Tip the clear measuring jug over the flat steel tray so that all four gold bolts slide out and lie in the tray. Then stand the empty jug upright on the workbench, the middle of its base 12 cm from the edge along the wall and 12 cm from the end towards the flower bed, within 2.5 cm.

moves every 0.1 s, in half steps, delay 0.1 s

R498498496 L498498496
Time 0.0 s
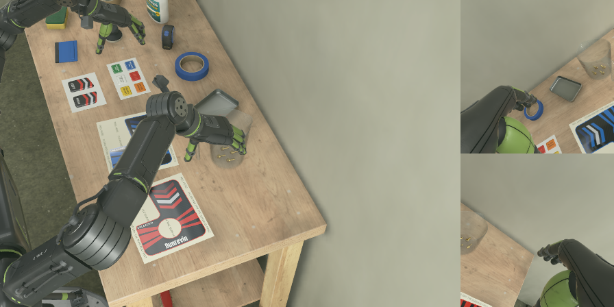C553 R500767452500600499592501539096t515488623i521606624m504606625r487607622l472604602e452720369 L436772542501600500408501461096t515512623i521394624m504394625r487393622l472396602e353769547

Lt500501499i500498499
Lt500508497i500491496m500495498r500498499
R499498497 L499496497t499515492i500484491m500490494r500492495l499495497
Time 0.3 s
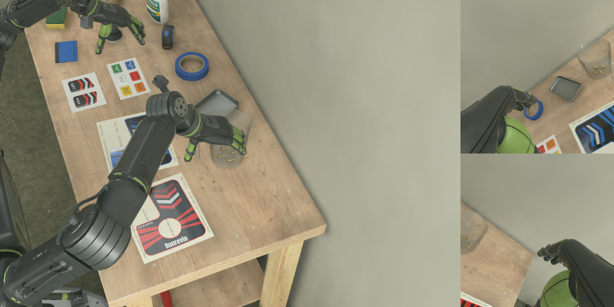C553 R499767452500600499592501539096t515488623i521606624m504606625r487607622l472604602e452720369 L436772542501600500408500461096t515513622i521394624m504393625r487393621l472396602e353769547

Lt501520487i500478485m500481487r500485490l499489492
Lt502518486m500481486r500483488l498482484
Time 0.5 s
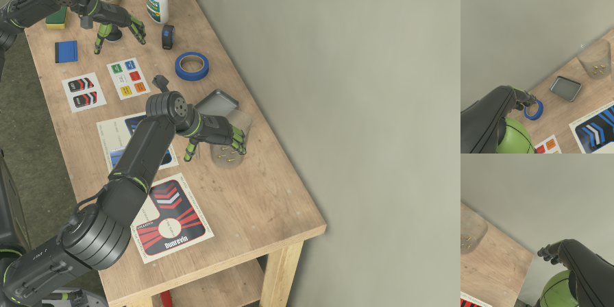C553 R500767452500600499592501539096t515488623i521606624m504606625r487607622l472604602e452720369 L436772542501600500408500461096t515522619i521386620m504387622r487389619l471393601e353769547

Lt500511490i500489489l499486487
Lt499506494m500493494r500492494
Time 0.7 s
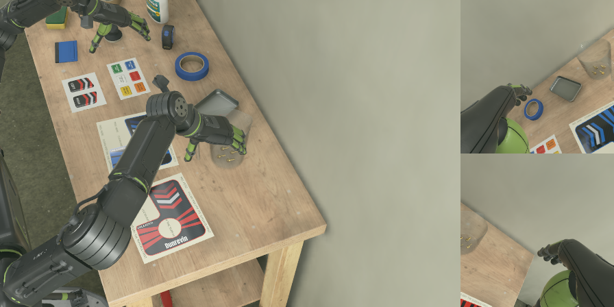C553 R500767452500600499592501539096t515488623i521606624m504606625r487607622l472604602e452720369 L436772542501600500408500461096t516535608i521373610m504372611r487376610l470380589e353769547

Lr500494495l499496495
Ll499497496
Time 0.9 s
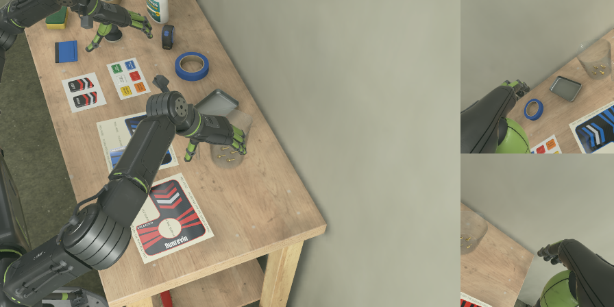C553 R500767452500600499592501539096t515488623i521606624m504606625r487607622l472604602e452720369 L436772542501600500408500461096t515536607i521370607m504370609r487372607l470377586e353769547

L501498498
L507502500499496497500
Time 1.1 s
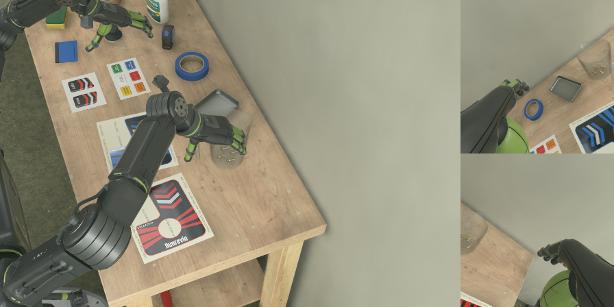C553 R500767452500600499592501539096t515488623i521606624m504606625r487607622l472604602e452720369 L436772542501600500408500461096t515536607i521370607m504370608r487370605l470377586e353769547

L521508502496492492500
L536514507491486489500
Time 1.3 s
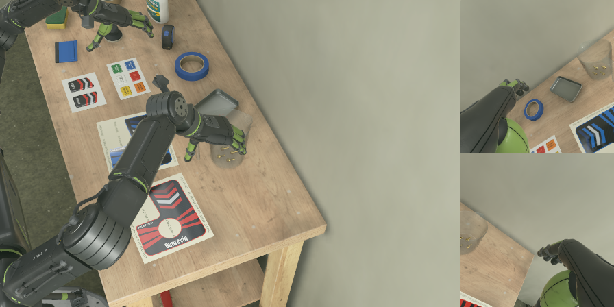C553 R500767452500600499592501539096t515488623i521606624m504606625r487607622l472604602e452720369 L438773543503600498409502459096t515536607i521370607m504370608r487370605l470376585e353769547

L550518515488482485500
L562526520486478481500e512506501
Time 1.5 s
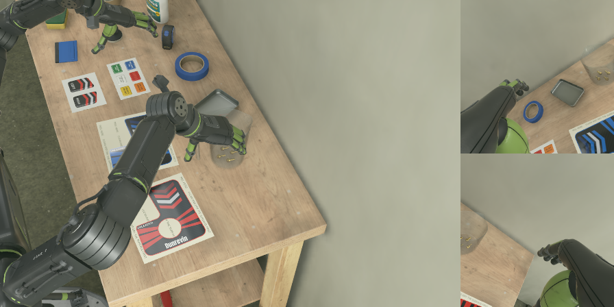C553 R500767452500600499592501539096t515488623i521606624m504606625r487607622l472604602e452720369 L442775544507600495411504454096t515536607i521370607m504370608r487370605l470376585e355770547

L571534523484472477500e512508501
L578540528480470472500e512512501
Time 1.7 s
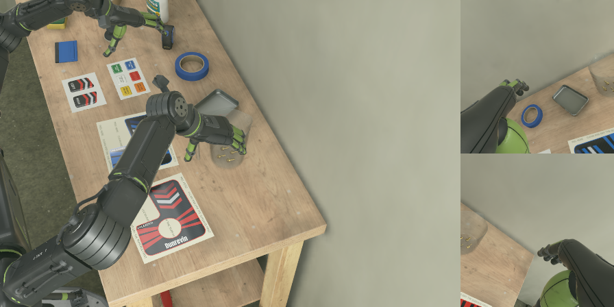C553 R500767452500600499592501539096t515488623i521606624m504606625r487607622l472604602e452720369 L450778546515598490416507446096t515536607i521370607m504370608r487370605l470376585e356771547

L583548531480470469500e512516501
L582554536479470467500e514518500
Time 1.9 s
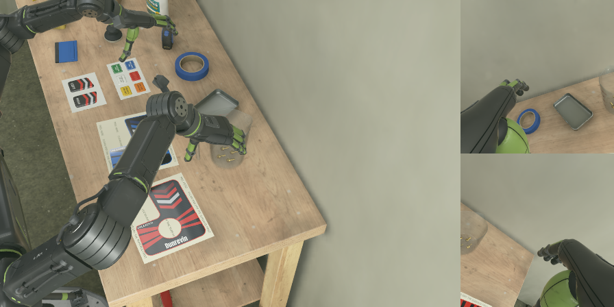C553 R500767452500600499592501539096t515488623i521606624m504606625r487607622l472604602e452720369 L459783550526595485423511437096t515536607i521370607m504370608r487370605l470376585e358772548

L580560535477470466500e522522500
L574568533476472464500e520522499
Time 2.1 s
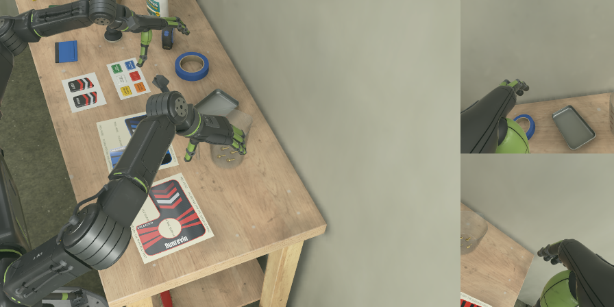C553 R500767452500600499592501539096t515488623i521606624m504606625r487607622l472604602e452720369 L471791555542588479435514426096t515536607i521370607m504370608r487370605l470376585e360774547

L569574530477476463500e517524499
L559578523476482464500e518528498
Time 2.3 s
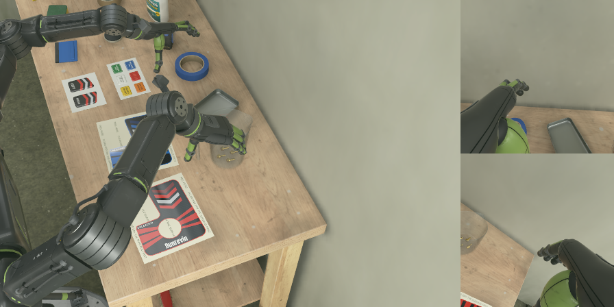C553 R500767452500600499592501539096t515488623i521606624m504606625r487607622l472604602e452720369 L480799558555580476444515419096t515536607i521370607m504370608r487370605l470376585e362777547

L548580511475490466500e518526498
L536582500473494468500e517530497
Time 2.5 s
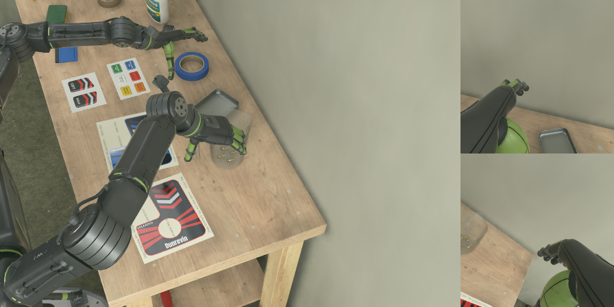C553 R500767452500600499592501539096t515488623i521606624m504606625r487607622l472604602e452720369 L485805559563572472448513416096t515536607i521370607m504370608r487370605l470376585e364779547

L527578489474500471500e519530496
L528548473475508469500e518524495
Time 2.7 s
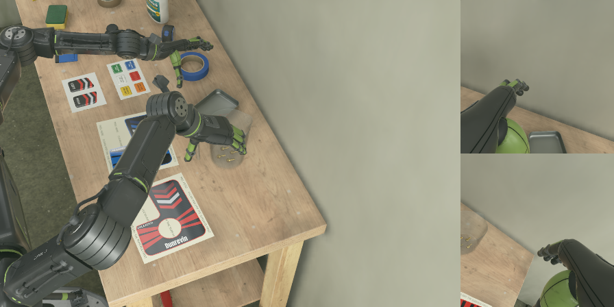C553 R500767452500600499592501539096t515488623i521606624m504606625r487607622l472604602e452720369 L489814559571562466450511414096t515536607i521370607m504370608r487370605l470376585e366783547

L532514456476516467500e525516495
L528496444478522471500
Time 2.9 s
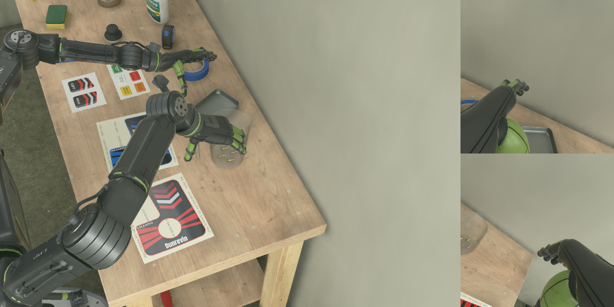C553 R500767452500600499592501539096t515488623i521606624m504606625r487607622l472604602e452720369 L493818554577546455446508416096t515536607i521370607m504370608r487370605l470376585e368784546

L518494440478526478500
L508500441478526483500e521510494
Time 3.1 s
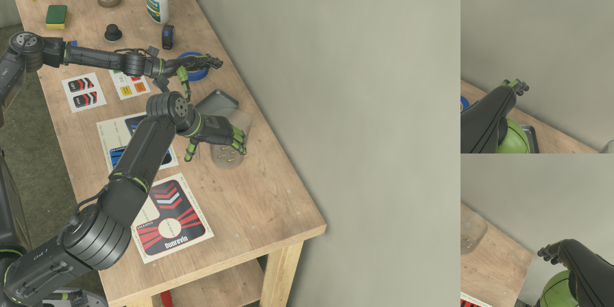C553 R500767452500600499592501539096t515488623i521606624m504606625r487607622l472604602e452720369 L495817547575536444438507422096t515536607i521370607m504370608r487370605l470376585e371785546

L502502446480524487500e513512494
L498508453483522493500e518510495
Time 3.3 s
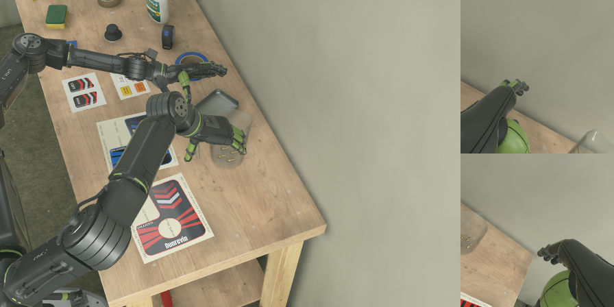C553 R500767452500600499592501539096t515488623i521606624m504606625r487607622l472604602e452720369 L496817542572529437433505426096t515536607i521370607m504370608r487370605l470376585e372787545

L497506462488518497500e515506496
L496504473491512499500e509506497
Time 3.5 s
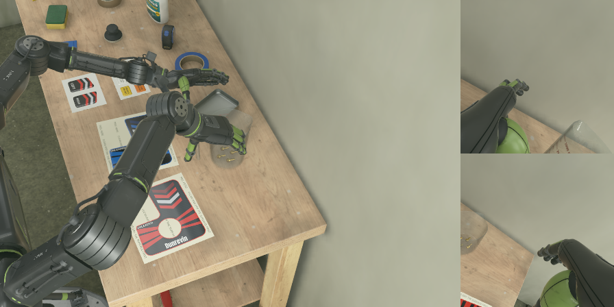C553 R500767452500600499592501539096t515488623i521606624m504606625r487607622l472604602e452720369 L495818537567524430427502431096t515536607i521370607m504370608r487370605l470376585e373787545

L496500481494508498500
hold
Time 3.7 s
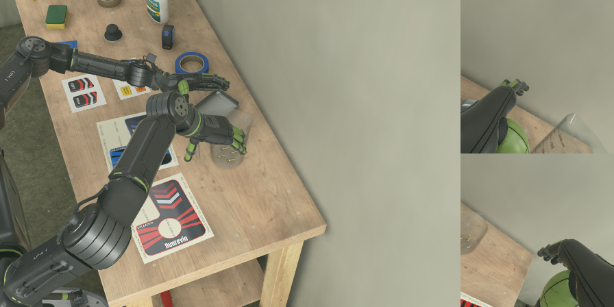C553 R500767452499600499592501539096t515488623i521606624m504606625r487607622l472604602e452720369 L495819535564521426424500434096t515536607i521370607m504370608r487370605l470376585e374788545

hold
hold
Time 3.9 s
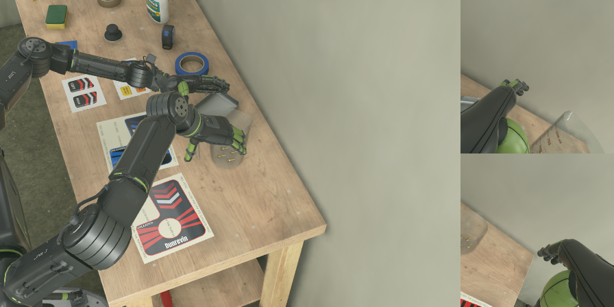C553 R500767452500600499592501539096t515488623i521606624m504606625r487607622l472604602e452720369 L495819534564520426424500435096t515536607i521370607m504370608r487370605l470376585e374788545

hold
hold
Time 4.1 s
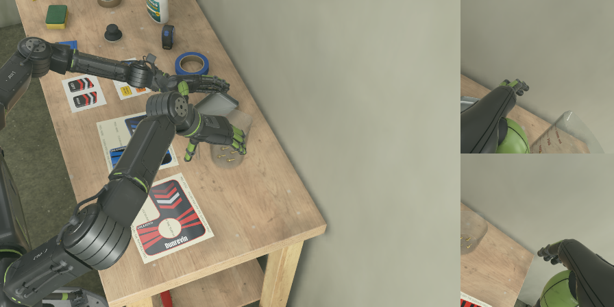C553 R500767452500600499592501539096t515488623i521606624m504606625r487607622l472604602e452720369 L495819534564520426424500435096t515536607i521370607m504370608r487370605l470376585e374788545

hold
L499494494
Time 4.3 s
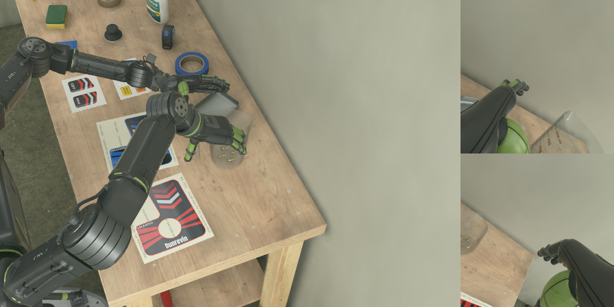C553 R500767452500600499592501539096t515488623i521606624m504606625r487607622l472604602e452720369 L495819534564520426424500435096t515536607i521370607m504370608r487370605l470376585e374788545

hold
L498496496
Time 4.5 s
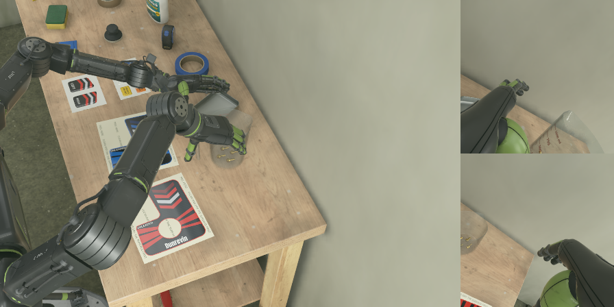C553 R500767452500600499592501539096t515488623i521606624m504606625r487607622l472604602e452720369 L495818534564520426424500435096t515536607i521370607m504370608r487370605l470376585e374788545

hold
hold
L504504491t500495505i500506505m500505505r500505504l502505506
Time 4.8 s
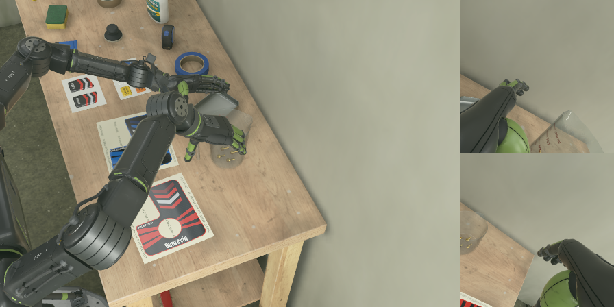C553 R500767452500600499592501539096t515488623i521606624m504606625r487607622l472604602e452720369 L495818534564520426424500435096t515536607i521370607m504370608r487370605l470376585e373788545

L512510482
L523520465i500506505m500505505r500505504l502505506
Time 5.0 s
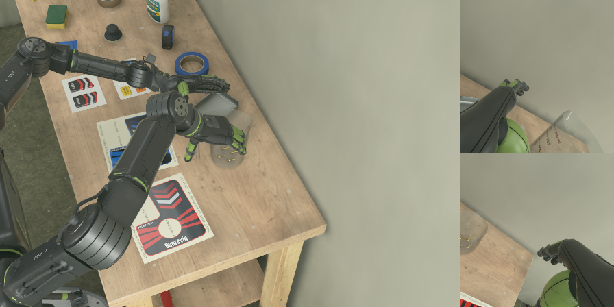C553 R500767452500600499592501539096t515488623i521606624m504606625r487607622l472604602e452720369 L495819533564520426424500435096t515534609i521373609m504372610r487372607l471379588e375789544

L532528452502500501500t500497502i500505504m500506504r500504504
L536530440t500497502i500504504m500505504r500504504
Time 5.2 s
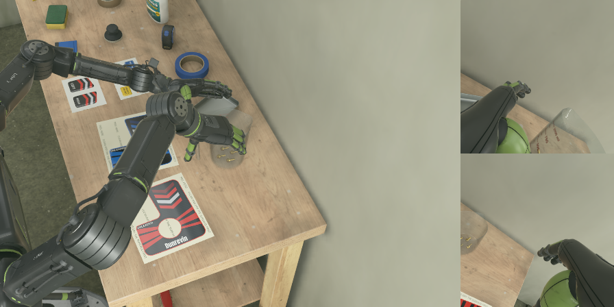C553 R500767452500600499592501539096t515488623i521606624m504606625r487607622l472604602e452720369 L500823528564521426424500435096t515531612i521377613m504376614r487375609l472383592e378793543

L536524435t500497502r500504503
L531520439t500497502i500502501
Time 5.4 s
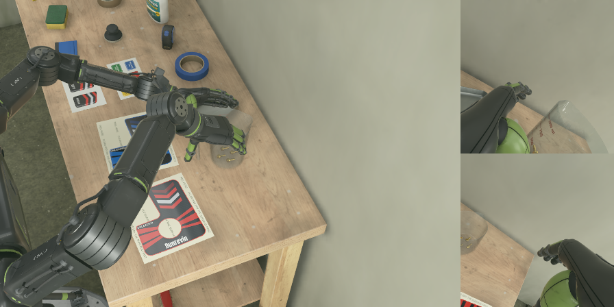C553 R500767452500600499592501539096t515488623i521606624m504606625r487607622l472604602e452720369 L503825523564521426424500435096t515530613i521379615m504378616r487377612l472383592e381797540

L526514447t499500500i500502501m500501500
L519510457t500496502i500504501m500502500
